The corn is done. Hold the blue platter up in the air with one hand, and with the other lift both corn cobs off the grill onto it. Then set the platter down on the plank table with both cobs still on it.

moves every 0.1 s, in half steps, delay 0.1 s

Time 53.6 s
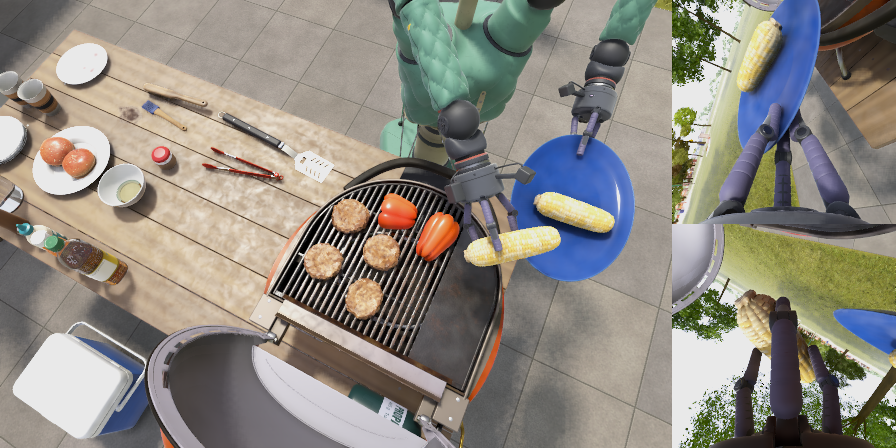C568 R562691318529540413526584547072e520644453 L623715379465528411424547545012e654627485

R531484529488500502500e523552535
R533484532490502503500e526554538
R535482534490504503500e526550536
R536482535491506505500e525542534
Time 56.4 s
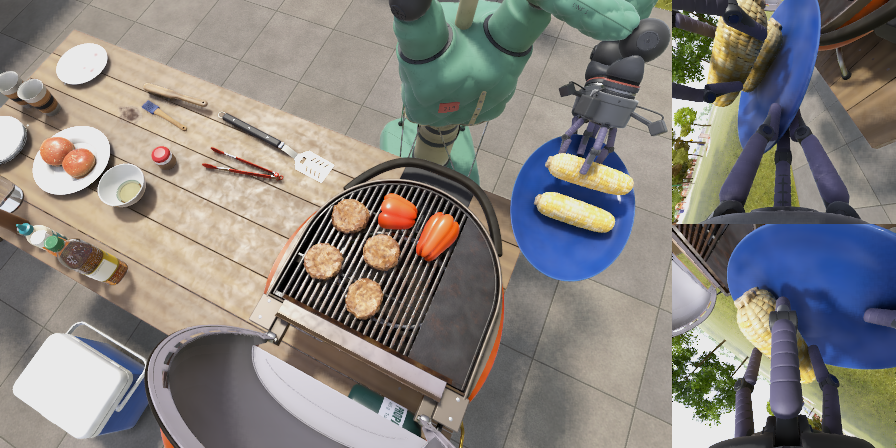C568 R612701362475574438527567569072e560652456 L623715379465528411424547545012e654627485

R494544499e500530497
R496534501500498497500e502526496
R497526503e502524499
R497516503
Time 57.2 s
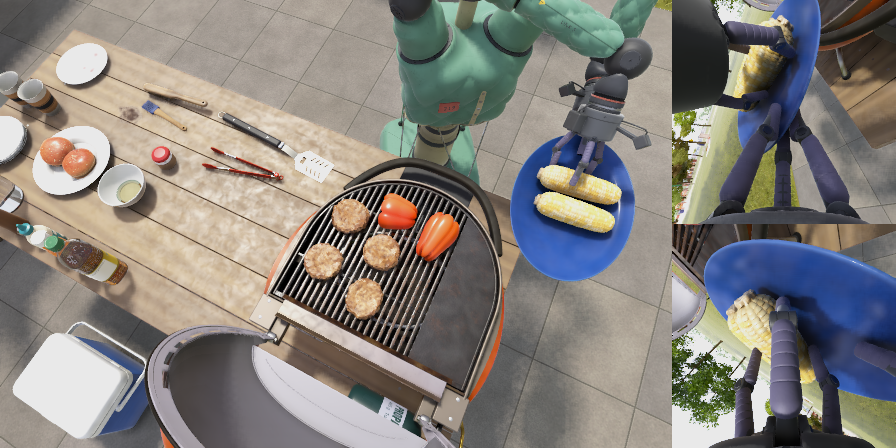C568 R612709361476576439527566570072e560657456 L623715379465528411424547545012e654627485

hold
R497496503500500500511
hold
hold
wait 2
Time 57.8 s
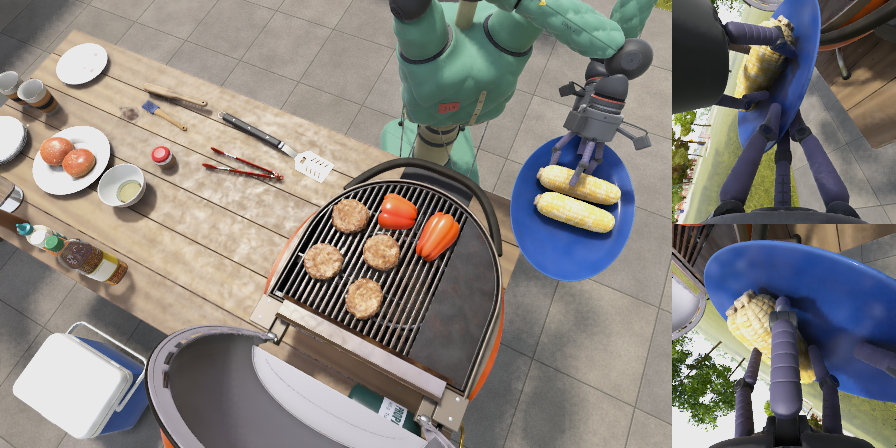C568 R612709361476576439527565571075e560657456 L623715379465528411424547545012e654627485

hold
R499492508
R504480517
R507464531
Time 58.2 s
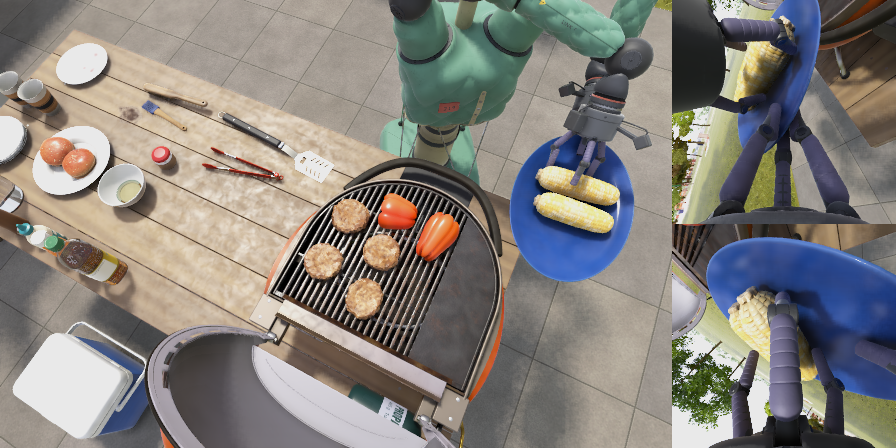C568 R612709361476576439527565571084e560657456 L623715379465529411424546545012e654627485

R511446545499498498500
R508438548496494498500
R497438541493486498500
R479450525492478496500
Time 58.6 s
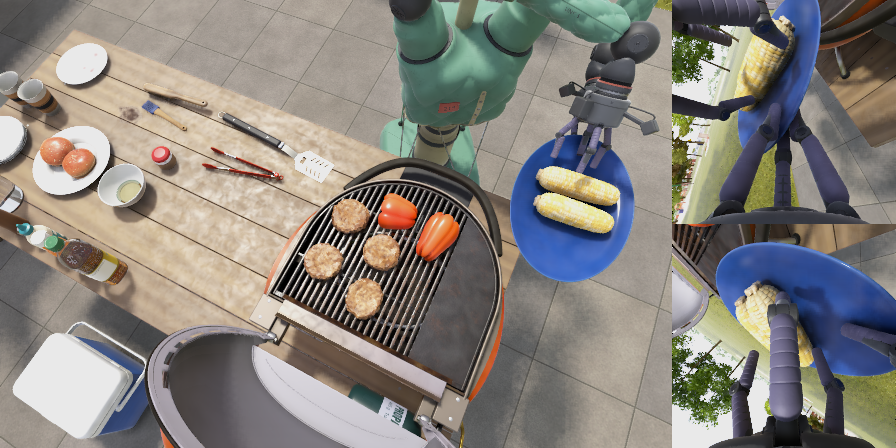C568 R614701367478575438526566570084e558653461 L623715379465529411424546545012e654627485

R464462506488470494500e426472539
R453476496491462492500e412464535
R451486490498458488500e409458527
R451490490504456486500e411460523
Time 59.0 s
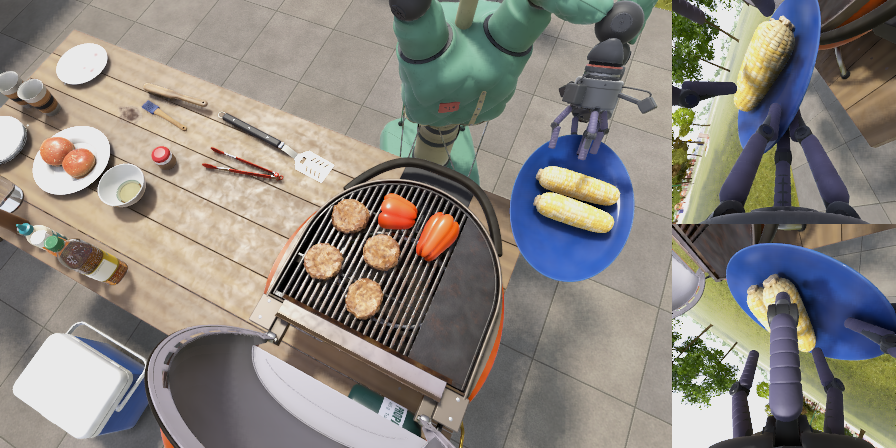C568 R609696368491572431516569570084e545648467 L623715379465529411424546545012e654627485

R453490489507454484500e415464519
R454490491506454482500
R456488489503454482500
R453488489498454481500
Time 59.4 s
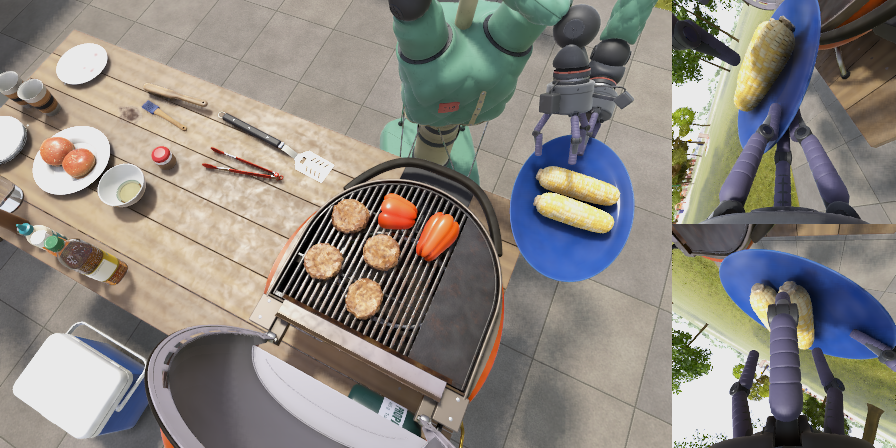C568 R602695366515574435504566575084e532642471 L623715379465529411424546545012e654627485

R453488489493454482500
R452486488486454483500
R450484486477458485500
R446482484468466489500
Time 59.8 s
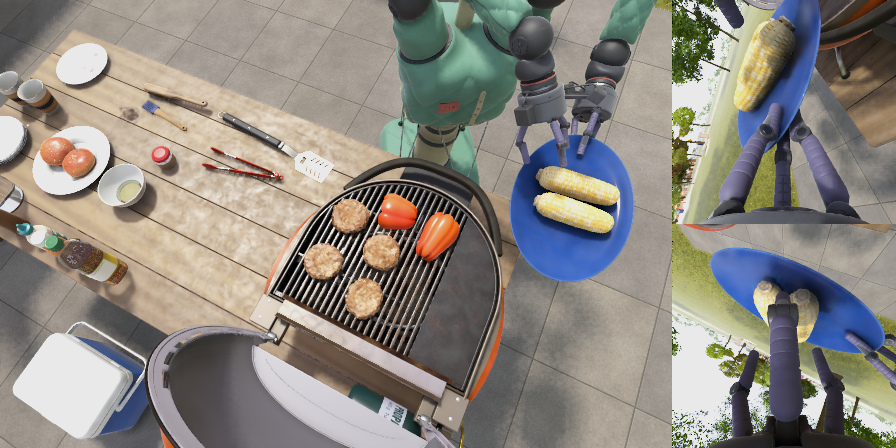C568 R595694364538569439491568572084e522639474 L623715379465529411424546545012e654627485

R445482483461478493500e460488524
R442484482456490499500e469496528
R442488482453500502500e477506529
R444490481454506504500e480492516
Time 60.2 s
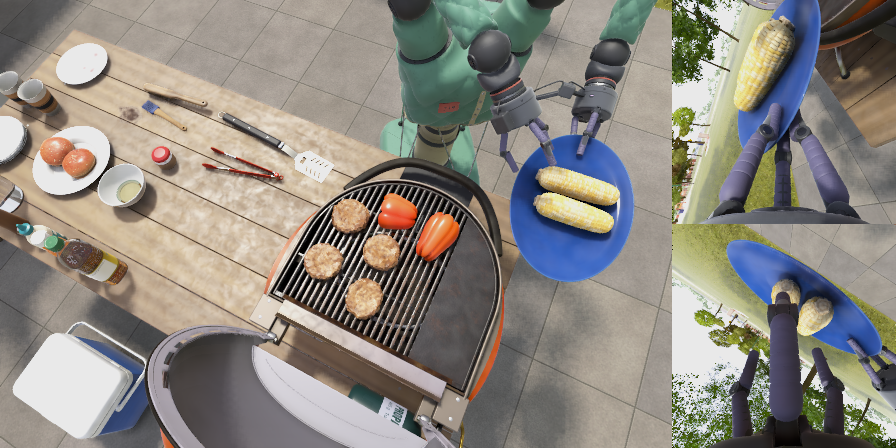C568 R586692361548554431486582555084e516638479 L623715379465529411424546545012e654627485

R453494486461504503500e479452486
R463498492469498499500e481456479
R469504494476490499500
R474512500482478497500
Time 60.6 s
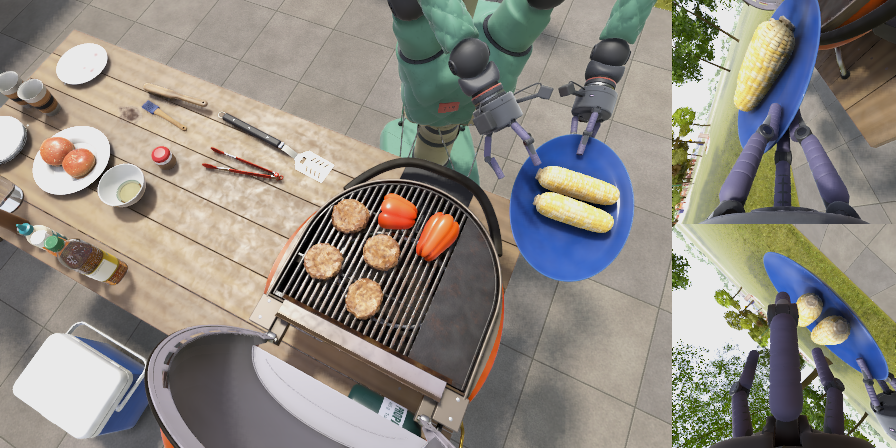C568 R579692358546540421486592537084e513632477 L623715379465529411424546545012e654627485

R477518503488470497500
R481532508496462501500
R485544510501456504500
R487554513503452507500
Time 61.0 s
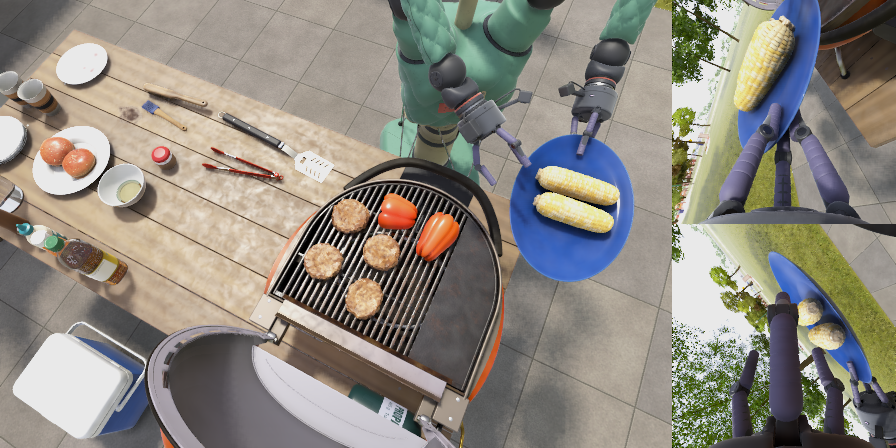C568 R575695358558534426481594528084e509626468 L623715379465529411424546545012e654627485

R488558514503448507500
R490556516501448504500
R491552515499448498500
R493542513497450493500
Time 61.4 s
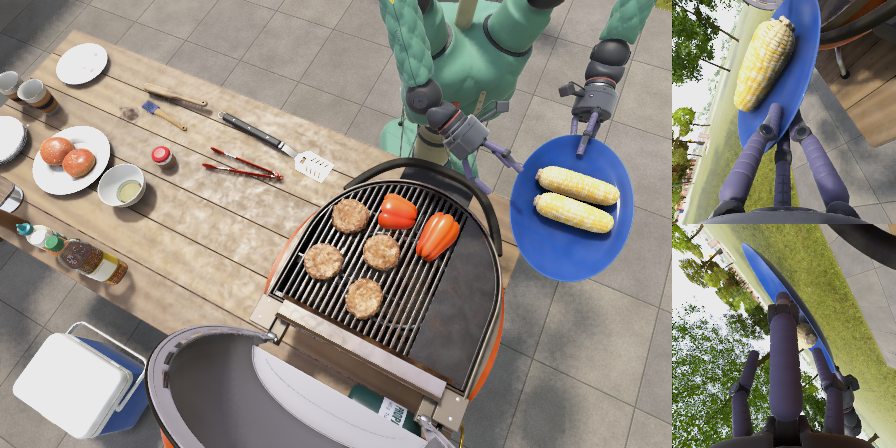C568 R574704359575537445471593523084e506627456 L623715379465529411424546545012e654627485

R494530512496454485500
R496516511497468487500
hold
hold
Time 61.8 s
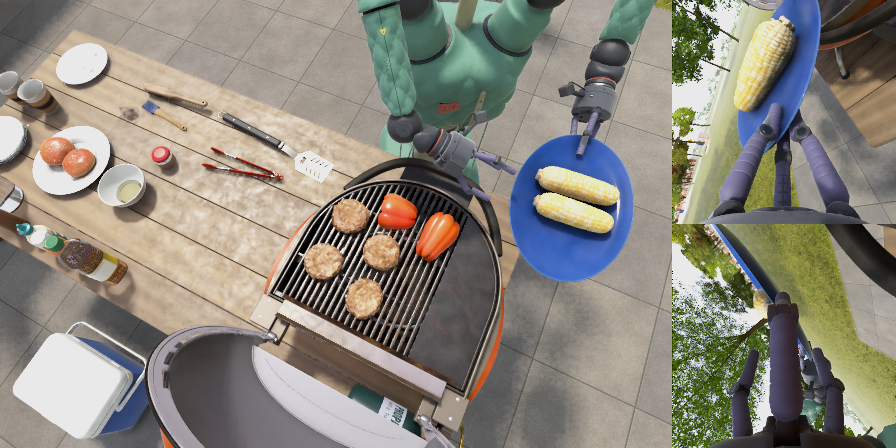C568 R573709360588531463473595515084e503632447 L623715379465529411424546545012e654627485

hold
hold
hold
R514504504500502500500
